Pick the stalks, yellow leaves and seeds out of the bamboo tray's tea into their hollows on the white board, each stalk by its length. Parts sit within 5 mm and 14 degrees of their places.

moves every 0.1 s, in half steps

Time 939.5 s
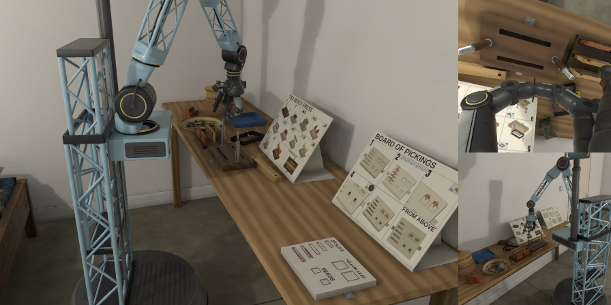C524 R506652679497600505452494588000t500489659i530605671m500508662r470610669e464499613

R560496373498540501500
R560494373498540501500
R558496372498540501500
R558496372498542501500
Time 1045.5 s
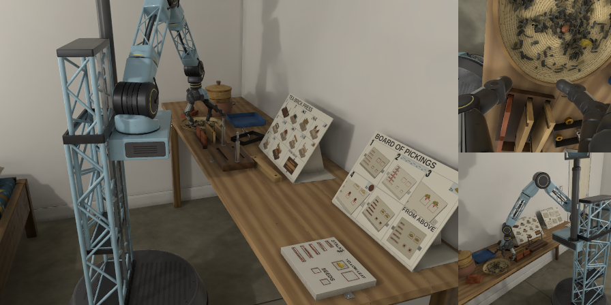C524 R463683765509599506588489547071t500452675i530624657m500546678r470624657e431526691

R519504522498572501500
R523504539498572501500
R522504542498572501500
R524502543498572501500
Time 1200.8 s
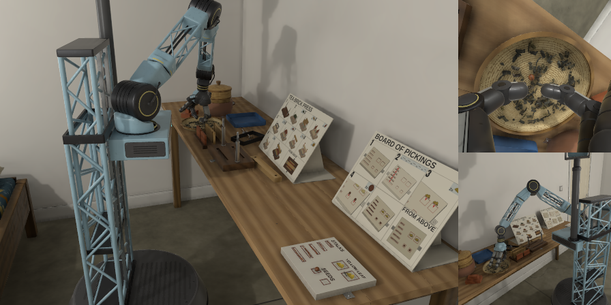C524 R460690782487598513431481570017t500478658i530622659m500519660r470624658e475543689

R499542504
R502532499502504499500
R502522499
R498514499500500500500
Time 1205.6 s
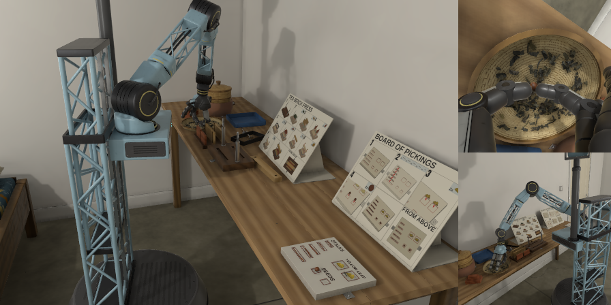C524 R460693782487598514434481573005t500484658i530610668m500512660r470612667e474545690

R535468490
R557478482
R569490479r500499501
R563496480
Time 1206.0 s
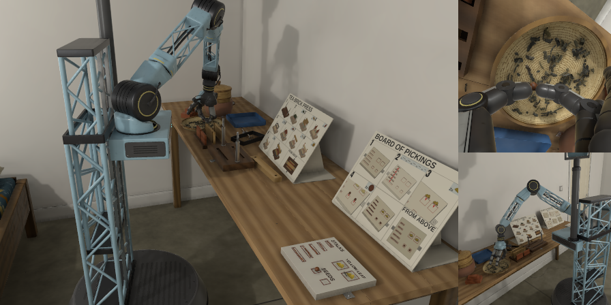C524 R470689779487598514434481573005t500484658i530610668m500512660r470613666e479542685

R552500486
R540500489r500501499
R523500494
hold
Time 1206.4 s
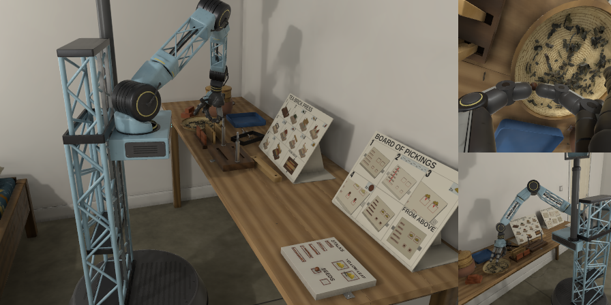C524 R478689777487598514434481573005t500484658i530610668m500512660r470612667e484543682

Rr500499500
hold
Rr500498501
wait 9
R501478498
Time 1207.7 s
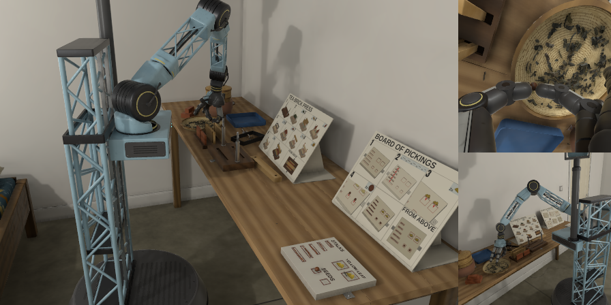C524 R478689777487598514434481573005t500484658i530610668m500512660r470611667e484543682

R504456491500502500500
R510440468500504500500
R519438443500506500500
R529440417500508500500
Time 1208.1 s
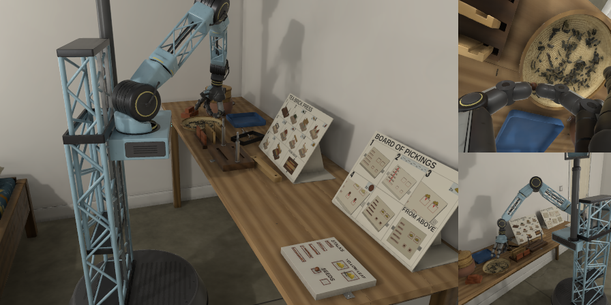C524 R480678771488598514436481574005t500484658i530610668m500512660r470611667e483534674

R534442399500508500500
R537444388498510501500
R540446381498512501500
R541448379498512501500
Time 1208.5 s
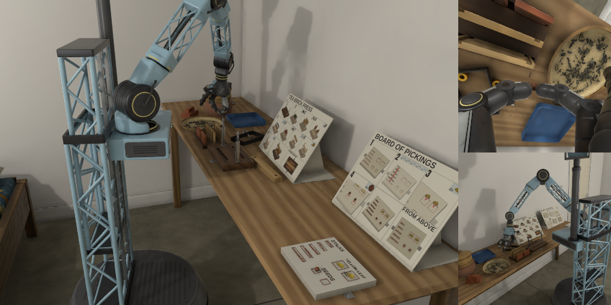C524 R488667749489598516441481579005t500484658i530610668m500512660r470611667e482520655

R541452379496512501500
R541458377496514501500
R540462375496514501500e464448415
R541468372496516499500e459454418
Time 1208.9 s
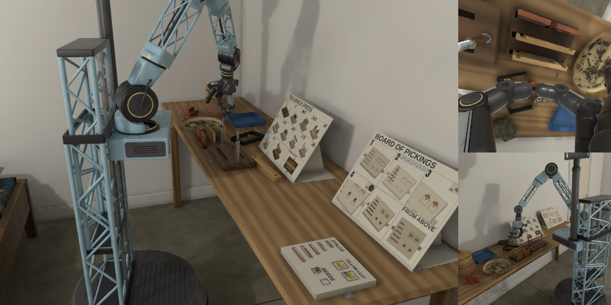C524 R496658723491598516449482584005t500484658i530610668m500512660r470611667e476508635

R541474372496516499500e462460421
R541482372496516501500e463468425
R541486370498516501500e462470432
R541492370498518501500
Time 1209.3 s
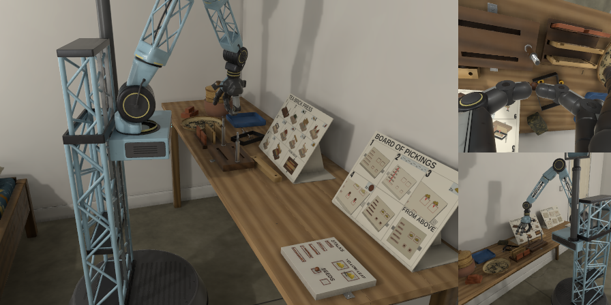C524 R504653697493599516459483590005t500484658i530610668m500512660r470611667e468501619

R541494370496518501500
R541496370496518501500
R541498370496518499500
R541498370498520499500
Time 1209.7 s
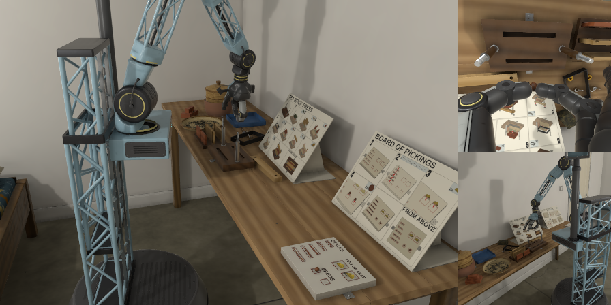C524 R512652670495599516471484594005t500484658i530610668m500512660r470611667e461497608

R539500371496520499500
R538500369496520501500
R538502369496520501500
R541504370496520499500
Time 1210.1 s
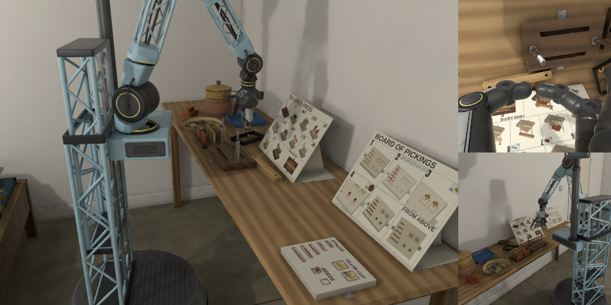C524 R520652643497599515485485598005t500484658i530610668m500512660r470611667e456495599

R539506371496518499500
R539510371496520499500
R538514369498520499500
R536518370498520499500
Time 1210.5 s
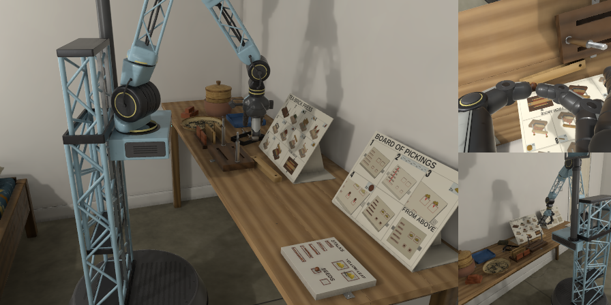C524 R527654617500599514499486599005t500484658i530610668m500512660r470611667e457496592

R536520370496520499500
R535522370496520499500
R537522371496520499500
R535524372496520501500
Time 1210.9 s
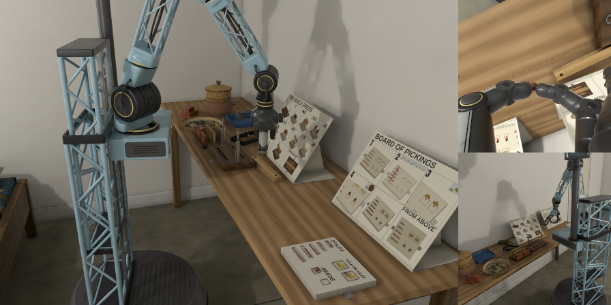C524 R534658590502599513513487598005t500484658i530610668m500512660r470611667e462499582

R535524372496520501500
R535524370496518499500
R535524370496518499500
R535524372498518499500
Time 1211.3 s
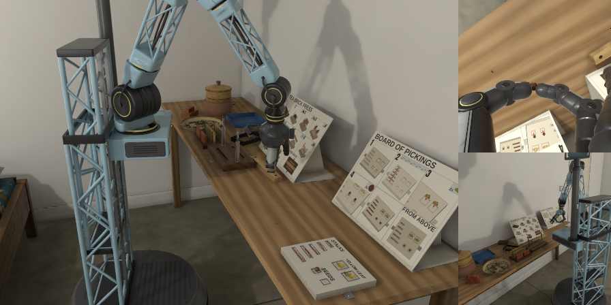C524 R541663563503599511526489596005t500484658i530610668m500512660r470611667e469505570

R535526372498518501500
R535524370498518501500
R535524370496518499500
R535524372496516499500
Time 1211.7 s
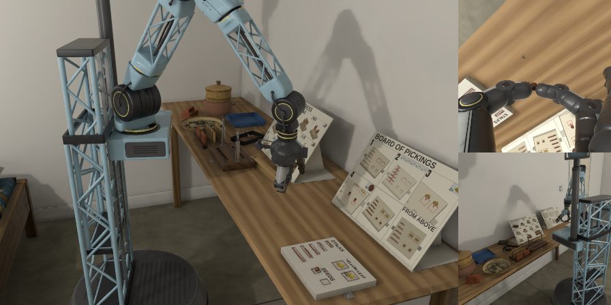C524 R548668536503599510538489592005t500484658i530610668m500512660r470611667e475513557

R533524373496516499500
R533524371498516499500
R533524371498514499500
R531524371498514501500
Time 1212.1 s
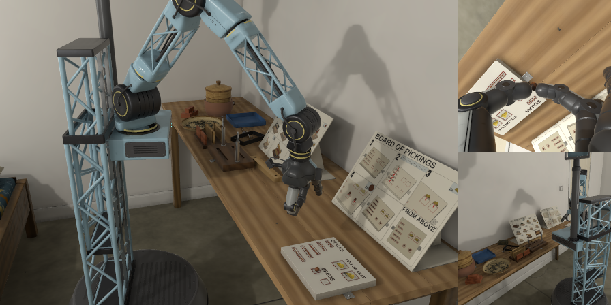C524 R555673509504600509548490587005t500484658i530610668m500512660r470611667e481523544

R531524371498514501500
R531524371498514499500
R529526374498512499500
R528528382498510499500e528572451
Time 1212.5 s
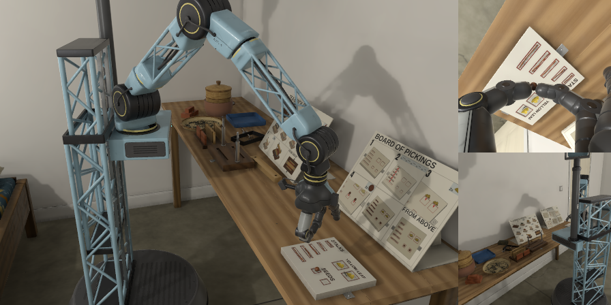C524 R561678482504600508556491582005t500484658i530610668m500512660r470611667e486538531

R526530391498508499500
R523534411498508499500
R517538427
R513542451498504499500
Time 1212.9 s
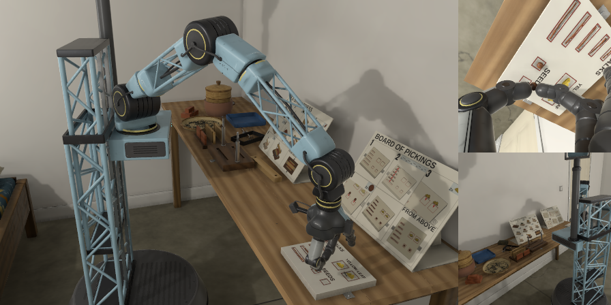C524 R565685463504600508560491579005t500484658i530610668m500512660r470611667e491553522

R508542471
R503536489
R501526496
R500518500
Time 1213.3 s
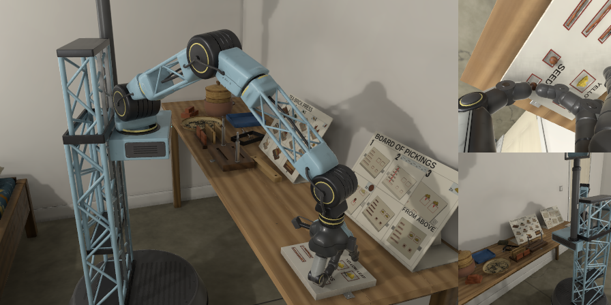C524 R566693459505600507561492579005t500484658i530610668m500512660r470611667e492559519

R501512502
R501506502
hold
hold
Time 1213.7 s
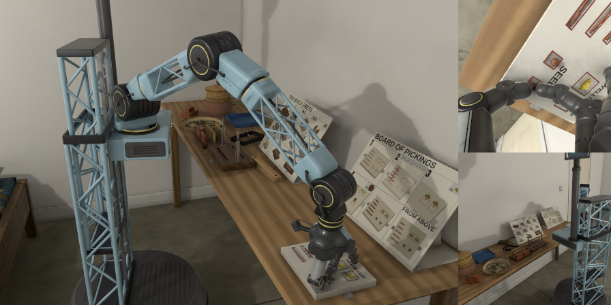C524 R566694459505600507561492579005t500484658i530610668m500512660r470611667e493560519

Rm500497499
Rt500501500m500499500
Rt500499500m500501500
hold
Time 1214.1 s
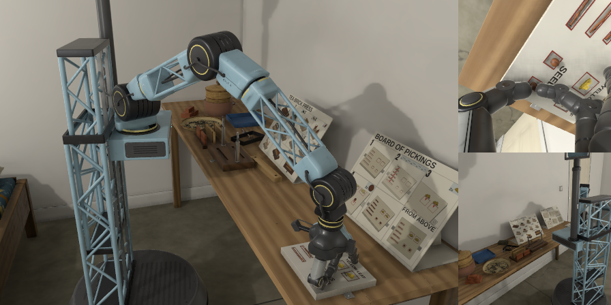C524 R566694459505600506561492579005t500483658i530610668m500512661r470611667e493560519

Rt500498500m500502500
Rt500496500i500505497m500505500r500505497
Ri500510493m500505500r500509493
Rt500498500i500510492r500510492
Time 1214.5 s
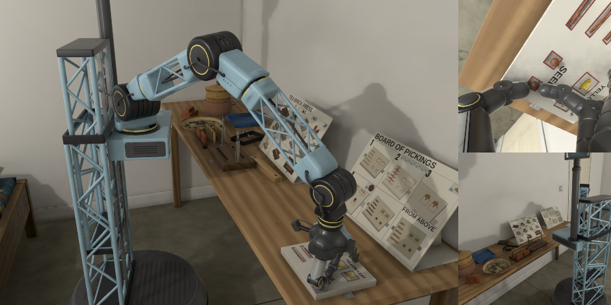C524 R566694459505600506561492579013t500480658i530617663m500516661r470617663e493560519

Ri500508493r500508494
Ri500506496r500506496
Ri500503498
Ri500502499
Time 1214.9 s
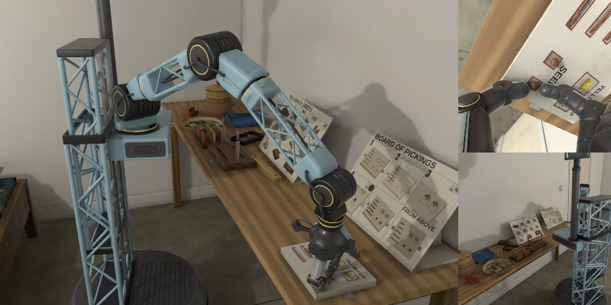C524 R566694459505600506561492579014t500480658i530624658m500517661r470623659e493560519

Rr500502498
hold
hold
R500480500t500497500m500503500
R500456500t500494500m500507500
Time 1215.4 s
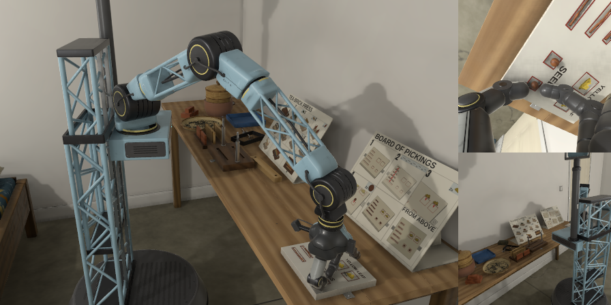C524 R566693459505600507561492579015t500479658i530625657m500518661r470623659e492560519

R500430500498500501500t500491500m500510499
R499418504t500489501m500511499
R501406518497500503500t500490501m500509500
R499400535495500505500
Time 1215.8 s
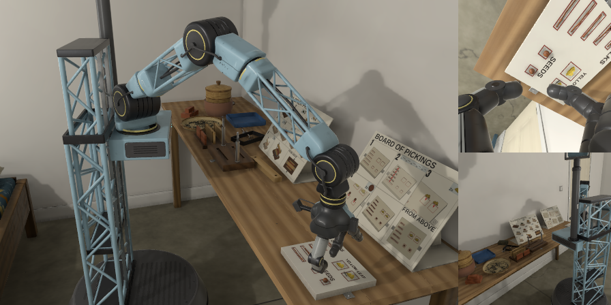C524 R566677460505600505561493579038t500469659i530625657m500530660r470623659e490550524

R502412560495500505500t500497500
R504432574495500505500t500499499
R500454575495500505500
R502464568
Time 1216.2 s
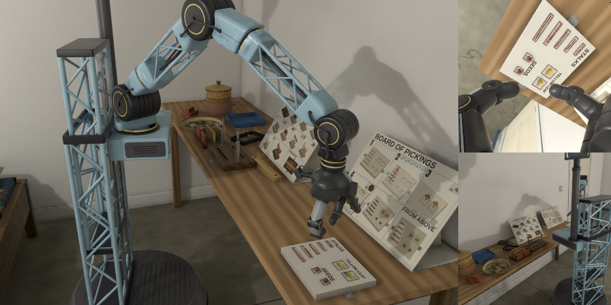C524 R566662473502600501561498579043t500466658i530625657m500532660r470623659e488535536

R500472554499500502500
R501480539499500502500
R501490525
R501496510
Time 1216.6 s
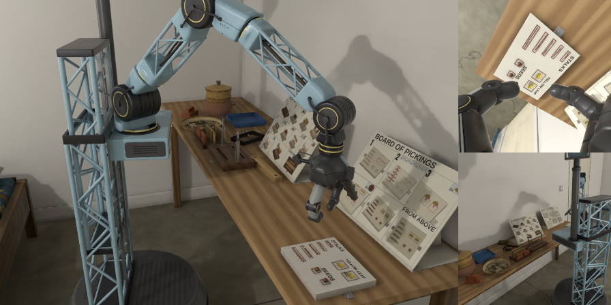C524 R567658482501600499561500579043t500466658i530625657m500532660r470623659e487530542

hold
hold
R494508516t500503500m500498500r500502498
R486516533t500507500m500495500
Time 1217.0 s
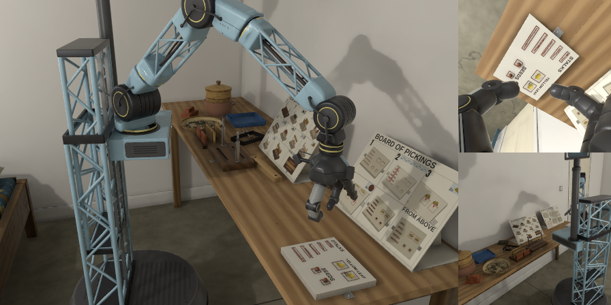C524 R566658483500600500561500579042t500466658i530625657m500532660r470623659e487530543

R479522551t500510500m500491500
R474528563t500510500m500489500
R468534579t500500499i500499501m500498499r500501498
R463540591t500497500i500500499m500499500r500503497
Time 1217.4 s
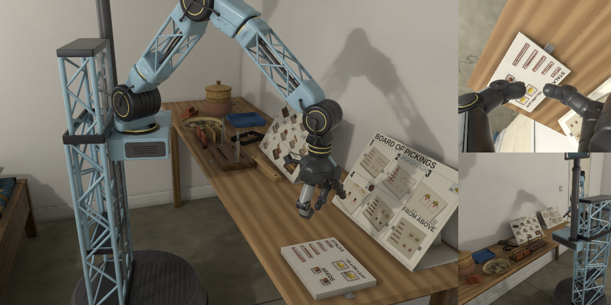C524 R561664495501600500561500579024t500475658i530624657m500522660r470621660e486525548

R459546599t500499500m500497500r500503497
R458548603t500503500i500501499
R458548603t500505500
R459544599t500502499m500498499
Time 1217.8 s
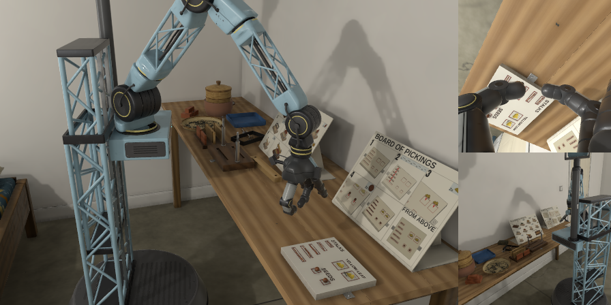C524 R553674516501600499561500579021t500475658i530621660m500520660r470621661e485520556

R462542587t500502500i500499500m500497499r500501499
R469538575i500503497m500500501r500504496
R474536563i500503497m500499500r500504496
R477534552t500502500i500503497m500501500r500503497
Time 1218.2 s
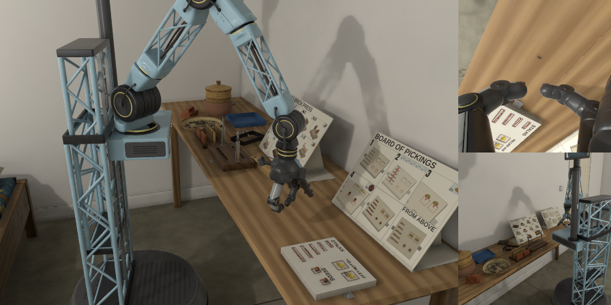C524 R546683532501600499561500579018t500477658i530620661m500519660r470620661e487518561

R483532538i500503497m500501500
R491528521i500503497r500503497
R496518509i500503497r500503497
Rr500503497
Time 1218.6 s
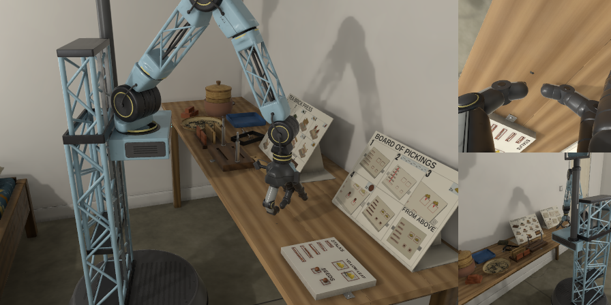C524 R544688538500600500561500579018t500478658i530618663m500519660r470617664e490520562

Ri500503497
Rr500505496
R500500500501502502500t500502500i500509493m500498500r500509492
R500494500501520502500t500501500m500499500
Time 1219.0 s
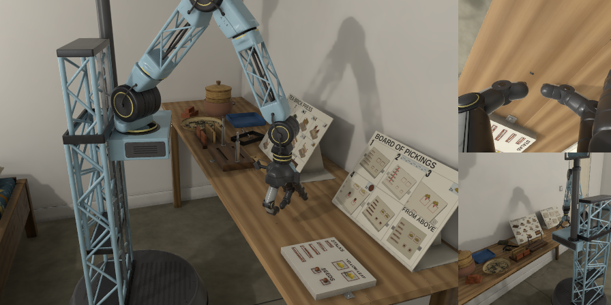C524 R544688538500600500563500578016t500479658i530619662m500519660r470620662e490520562

R499488498502542499500t500502499i500506495m500497499r500504496
R498488499501560498500t500501500i500504496m500499500r500505495
R495492497501570498500t500499500r500505495
R498498499501574498500t500501499i500500499m500498499r500504497
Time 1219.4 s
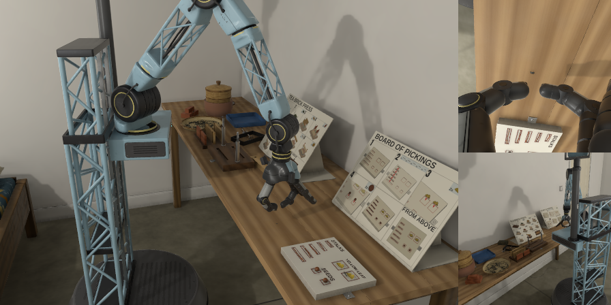C524 R543686537502600501590498543014t500479658i530621660m500517660r470619662e490519566

R497500497500574500500t500501500i500503497m500499500r500506495e515500533
R497502497500572500500t500501500
R498504501499572498500t500501500i500504497m500498500r500500499
R498506499499572498500t500501501i500505495m500499501r500501499
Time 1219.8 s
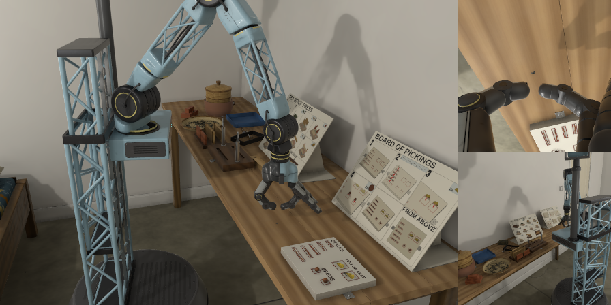C524 R543687537503600500600497492012t500480657i530621660m500515660r470622659e493519572

R498506499499572498500t500501500i500504496m500499500r500501499
R500504500499572498500t500502499i500499500m500498499r500497503
R498504501498572499500t500501500i500502499m500499500r500500499
R498504501498572499500t500501499i500499502m500497499r500498502e526510549
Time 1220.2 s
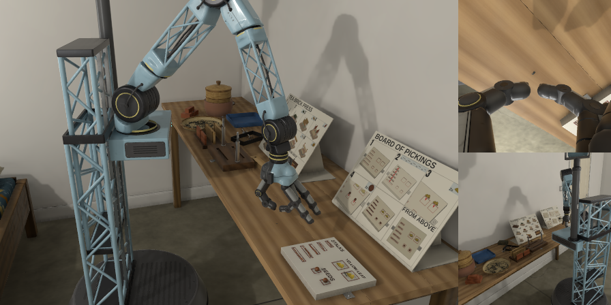C524 R543688537504600497582495443009t500482657i530624658m500514660r470622660e496520579

R501506502498572499500t500501501i500502498m500501501r500502498
R500508500498572499500r500505496
R500510500498568499500i500503497r500504496
R500520500498548501500i500503497r500502498
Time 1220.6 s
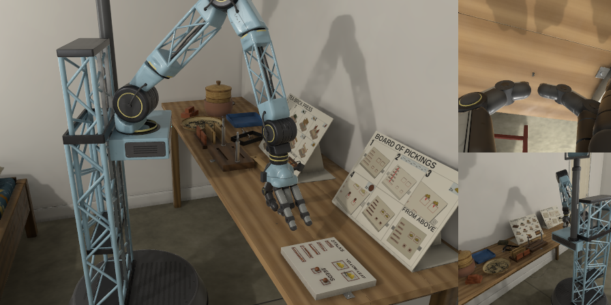C524 R543689537503600494544493410009t500482658i530621660m500515660r470624657e502523589

R498532501498526501500i500503497
R500540500i500503497
R500538500i500503497
R501530502i500503497
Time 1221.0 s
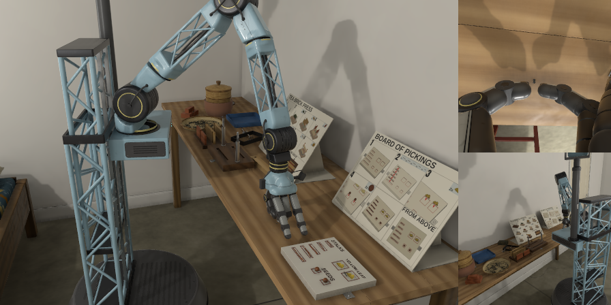C524 R543697537502600494538493408009t500483658i530619662m500515660r470625657e507528588

R500522500
R500514500i500503497
R500512500i500503497
R500508500i500503497
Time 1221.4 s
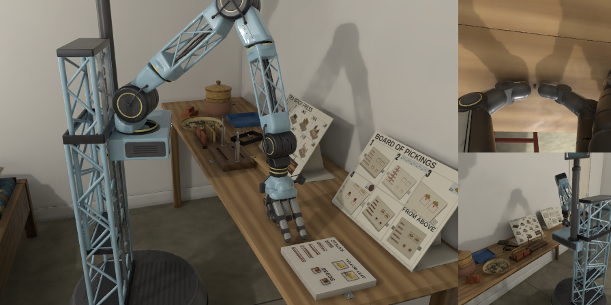C524 R543700537502600494538493408009t500483658i530616664m500515660r470625657e509530586

R500506500
Ri500505496
R499504498i500506495
hold
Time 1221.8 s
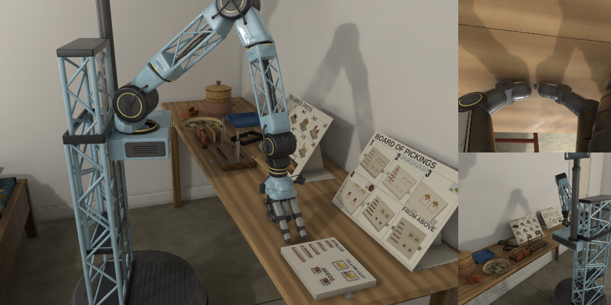C524 R543700537503600494538493408008t500483657i530618663m500515660r470625657e509530586

Rt500499501i500505496
Ri500505496
Rt500501501i500506495m500498500
Rt500504501m500495500
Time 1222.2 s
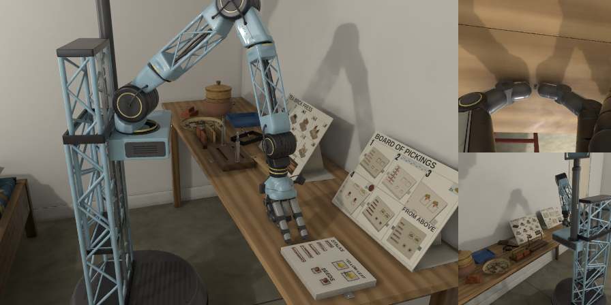C524 R543700537503600494538493408007t500483657i530623658m500514660r470625657e509530586

Rm500495500
Rt500504501m500495500
Rt500503501m500495500
Rt500503501
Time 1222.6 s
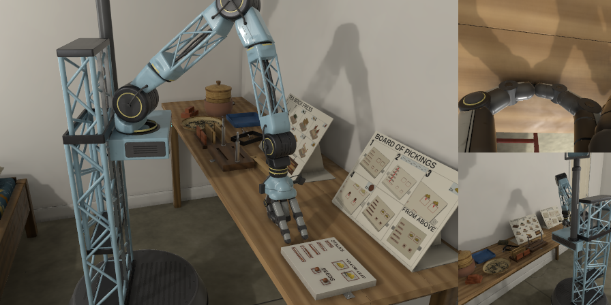C524 R543700537503600494538493408000t500488657i530625657m500508660r470625657e509530586

Rt500503501m500495500
R500504500t500504500m500494499
Rt500504500
Rt500504500m500495499
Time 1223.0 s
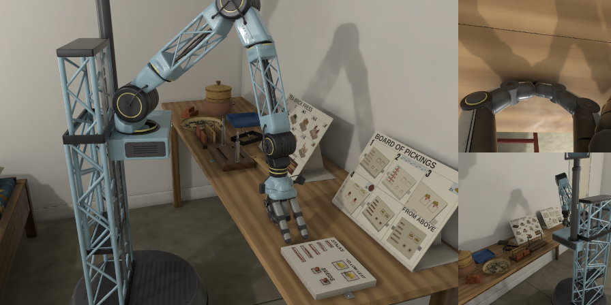C524 R543700537503600494538493408000t500489658i530625657m500508661r470625657e509530586

Rt500504500
Rt500505500
hold
Rt500505499
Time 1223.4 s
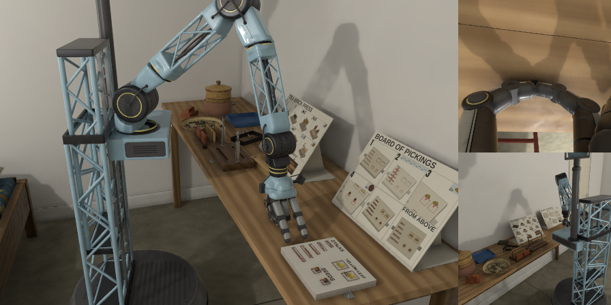C524 R543700537503600494538493408000t500490659i530625657m500508662r470625657e509530586

Rt500501498i500499500m500495497r500499501
Rt500502498i500497503r500495504
Rt500501499i500495505m500497498r500494505
Rt500502499i500493505m500496498r500494505
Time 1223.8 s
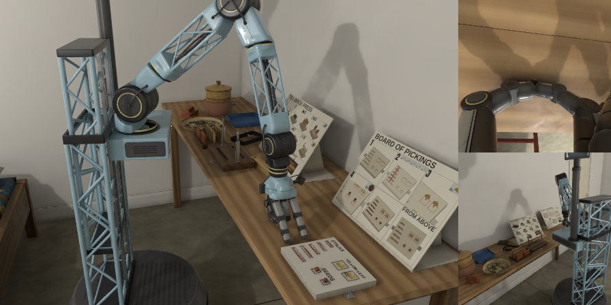C524 R543700537503600494538493408000t500490658i530621660m500508661r470620661e509530586

Ri500497503r500495504
Ri500497502r500495504
Ri500496503
Ri500496503r500497502
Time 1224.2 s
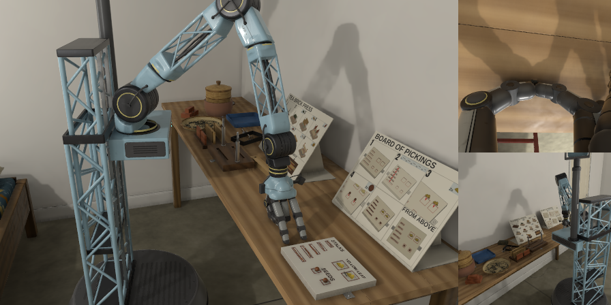C524 R543700537503600494538493408000t500490658i530615664m500508661r470615665e509530586

Ri500497502
R500498500
R500490500
R500482500
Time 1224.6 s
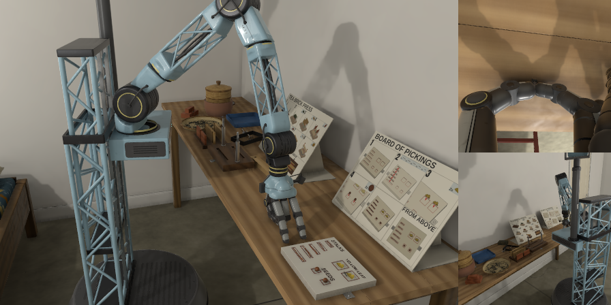C524 R543699537503600494538493408000t500490658i530613666m500509661r470613666e508530586

R500476500
R500470500
R500466500
R500474500
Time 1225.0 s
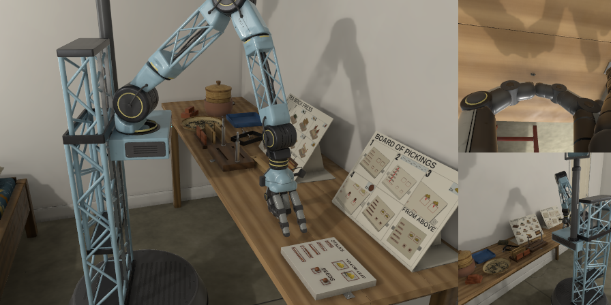C524 R543693537503600493538493408000t500490658i530613666m500509661r470613666e505526589

hold
R500500500
hold
R500500500500496500500t500502499
